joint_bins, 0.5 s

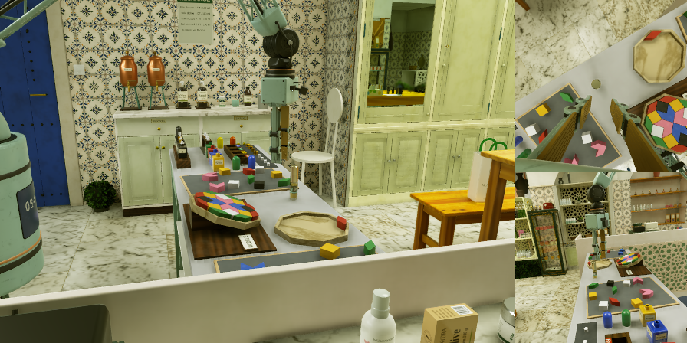R joints -13 47 97 -2 35 52, 828 178 903, 1 -1 -100, -61 -79 1, 49. Torso joints 165. Camera 449 -1046 1204, 23 93 -27, 97 -24 1

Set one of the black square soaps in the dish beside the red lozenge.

103 132 131 129 120 107 71 128
